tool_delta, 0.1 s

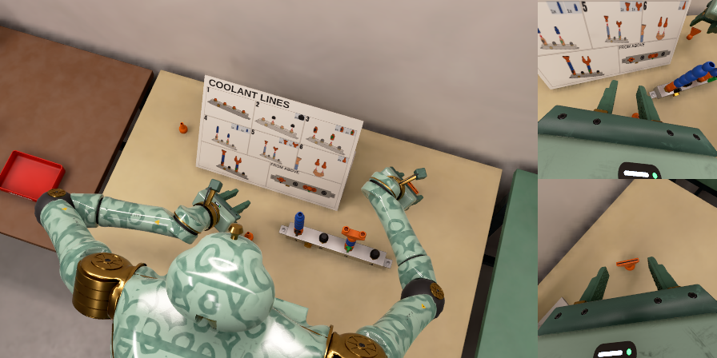R 353 1591 625, 51 79 35, 57 0 -82, 69. L -97 1515 565, 54 65 54, 70 1 -72, 34. Base. Camera 1663, -1 93 38, 100 1 0

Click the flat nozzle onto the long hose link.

R498500525500500500500 L500500500
